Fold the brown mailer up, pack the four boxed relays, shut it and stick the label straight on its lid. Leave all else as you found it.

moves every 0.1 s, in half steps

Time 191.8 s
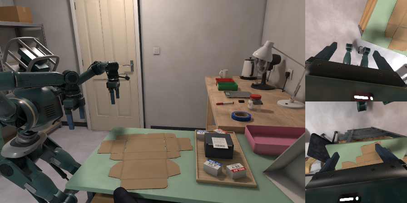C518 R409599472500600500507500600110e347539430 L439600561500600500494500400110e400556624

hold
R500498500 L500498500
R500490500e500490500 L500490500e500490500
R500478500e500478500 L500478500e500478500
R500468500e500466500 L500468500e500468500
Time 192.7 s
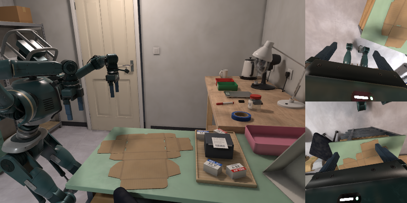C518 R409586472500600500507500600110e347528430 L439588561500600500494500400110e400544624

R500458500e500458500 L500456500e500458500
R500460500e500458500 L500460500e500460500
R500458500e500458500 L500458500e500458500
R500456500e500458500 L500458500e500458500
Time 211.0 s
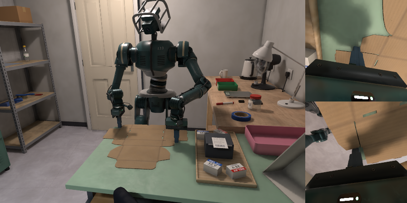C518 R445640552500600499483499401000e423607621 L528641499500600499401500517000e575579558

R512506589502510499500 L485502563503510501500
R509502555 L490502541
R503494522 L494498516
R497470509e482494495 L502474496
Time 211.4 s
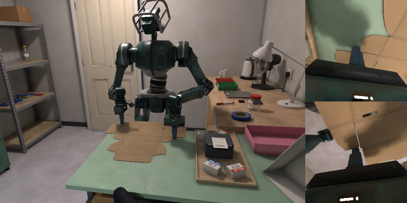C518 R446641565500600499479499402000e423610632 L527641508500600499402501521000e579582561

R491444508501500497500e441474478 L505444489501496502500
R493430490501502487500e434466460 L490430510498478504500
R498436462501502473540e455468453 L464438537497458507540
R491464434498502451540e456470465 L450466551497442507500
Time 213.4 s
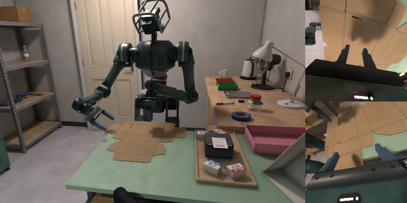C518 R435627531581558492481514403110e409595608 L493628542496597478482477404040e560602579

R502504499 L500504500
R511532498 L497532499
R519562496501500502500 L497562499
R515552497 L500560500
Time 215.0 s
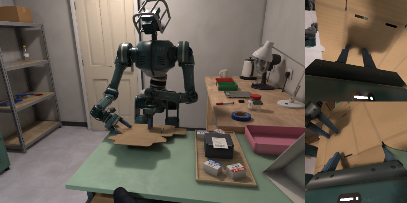C518 R462637525581558489480508402102e423600605 L493640542497599483481483403040e560604582

R498518497484500501494 L499518498519502496500e488492486
R498518497483500504500 L497518499519502496500e488492486
R499518503482498505500 L497516499518502498500e489494488
R499516503483498507500 L497516499512502499500e500492486
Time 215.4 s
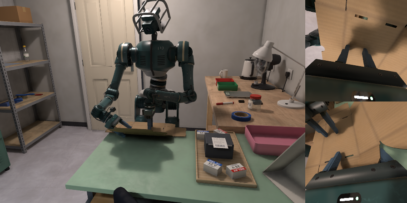C518 R462637525581556483480500402096e424602608 L493640541499600495481495402040e557602579

R498516501 Le511488480
R497516499492498506495 L498514501501502502460e518486480
R498518501486498507500 L500492510485502503500e526500502
R499518506481500508500 L499464523462502509500
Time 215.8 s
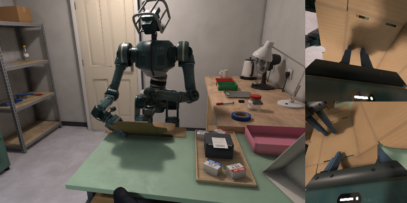C518 R462637525581556481480496402091e423603609 L492638543498599488481488403022e561600576

R499516506482500510500 L490464548456504518500
L479490575464508525500
L474512589469510529500
R498520504492498506500 L471516593470510530500
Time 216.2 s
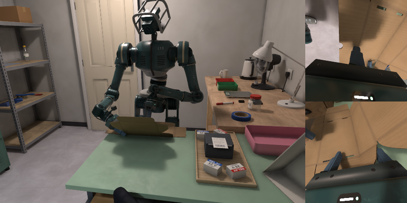C518 R462637525580556479480492402091e423604612 L488636559478590462481458411000e571605588

L471516593470510530500
L469516589470512530500e540512569
L456526557479510522500e512508538
L441540516488504511500e471510510
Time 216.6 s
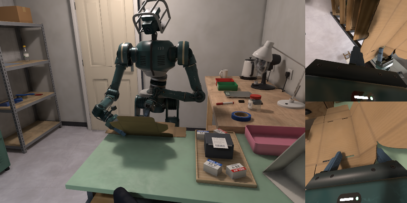C518 R462637525581555479480492402091e424604612 L480641575459576450484440422000e578608601

L435554479e447512505
L441562463498500501500e447514515
L462542470e465510512
R498520504493500507494 L485510486
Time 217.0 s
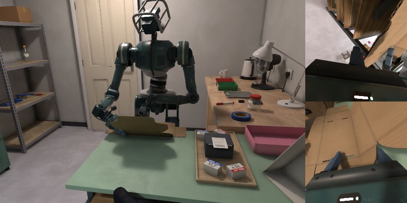C518 R462637525581555479480491402091e424604612 L470651570458575448485438423000e567611603

R499518506488500508500 L499476491
R498516508484498509489 L499454491e497500502
R501516512482498510500 L498438489
R502516513484498509497 L498430489
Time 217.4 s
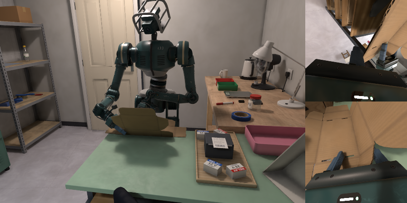C518 R462636526579555473479483404077e424605614 L470641569458575449485439422000e566611603

R501516512486498507500 L498436482e486502497
R501518512488498508492 L496450473e482504505
R502518513487498509500 L494460463500500500500e475504513
R501518516484498509491 L490464454e472502505
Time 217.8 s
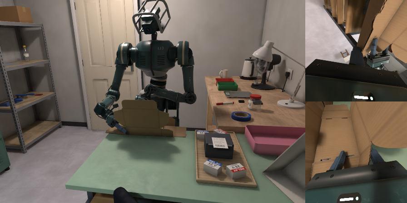C518 R462635527578554469480475405064e424606618 L469632563459576449485439422000e562612604

R502518518484498509500 L489474445e475498485
R502520518486498507491 L489488435
R504522519488496508500 L489504435
R502520518490498507504 L491520441
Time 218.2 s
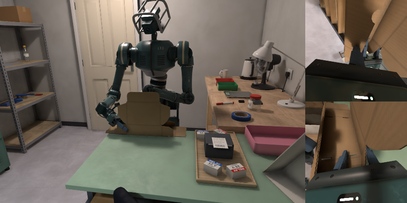C518 R462635529577552463480465408051e424608623 L466631551458576449485439422000e558611600

R502520513 L493520461
R501522509502496506508 L498508482
R501522504505496504500 L508490519499502498500e512502504
R498524501508498504505 L521468556499506496500e523504516
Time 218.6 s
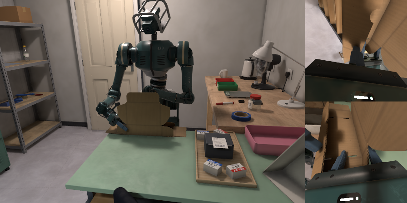C518 R463635529578552464480466408063e424608624 L467630553458575450483439423000e558611599

R498522501 L549452568501520487500e539500504
R498522504503498505500 L573440549500534478500e553490475
R498522501503498505500 L588458505498540480500e581478456
L596486463495542489500e616462457
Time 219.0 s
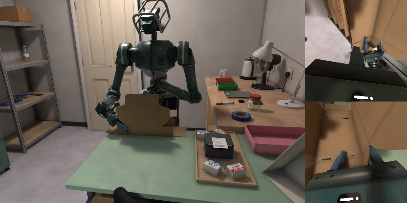C518 R463635529578553466480469407065e424608622 L482620559456580459459441431000e570609596

R498520504 L600500444493542493500e636444462
L600502441492542496500e637428469
L599502439492542496500e629416476
L599502439492540496500e616410486
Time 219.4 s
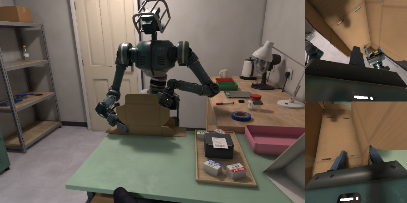C518 R463635529578553466480469407065e424607622 L504620546447579469438439451000e598594589

L597502440491540497500e601404491
L596504441492542498500e581408495
L581506430492544503500e550432492
L559510416491544508500
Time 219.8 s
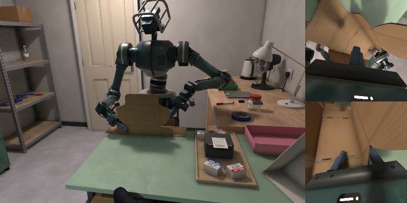C518 R463635529578553466480469407065e424608622 L523621531439577481427436476000e615576587

L536516405490544514500
L519520397489546520500
L510522401489544520500
L505524412490540517500
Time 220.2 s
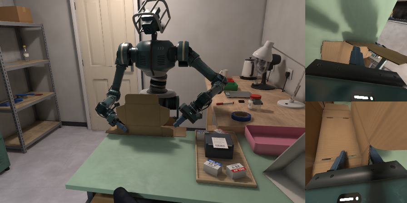C518 R463635529578553466480469407065e424607622 L527625510426567498433426504000e606579578

R498520504 L485534433492530513500
L447552466
L436556491498504501500
L461534500
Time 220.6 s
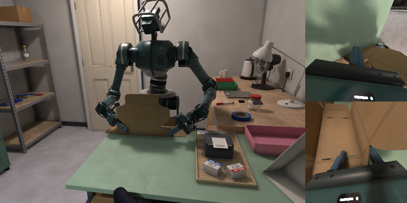C518 R463635529578553466480469407065e424607622 L517634504422563505438423513000e590585569

hold
L502504499
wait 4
L499502498
hold
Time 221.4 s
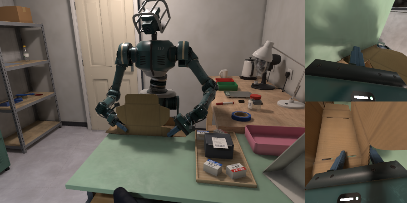C518 R463635529578553466480469407065e424607622 L517634504423563504437423513000e589585569

hold
hold
R498518504495496506496 L502502506502496499500
R501516504490492507500 L505504518499492498500
L517504539492486491500
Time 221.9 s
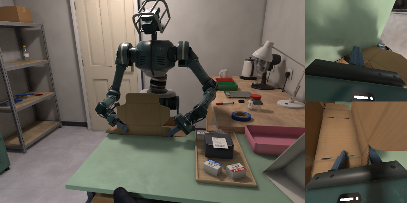C518 R463635529578552466482466408061e424607622 L517635506423564502436424511000e591586571

L524502552481482484500
L518502551473476475500
L507502539467474469500e558474535
L495500532466480465500e530484518
